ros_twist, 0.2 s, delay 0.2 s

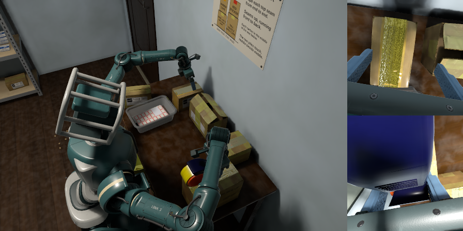R 402 -251 1000, 0 0 -100, 0 100 0, 58. L 600 330 945, 25 -3 -97, -11 -99 0, 108. Base. Camera 43 -683 1895, 28 63 -73, 91 -42 -2

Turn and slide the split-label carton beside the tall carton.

right_twist: {linear: {x: 0.000, y: 0.000, z: 0.000}, angular: {x: 0.00, y: 0.00, z: 0.00}}
right_gripper: {position: 0.048}
left_twist: {linear: {x: 0.029, y: -0.279, z: 0.002}, angular: {x: -0.03, y: -0.05, z: -1.04}}
left_gripper: {position: 0.103}
cmd_vel: {linear: {x: 0.000, y: 0.000}, angular: {z: 0.00}}
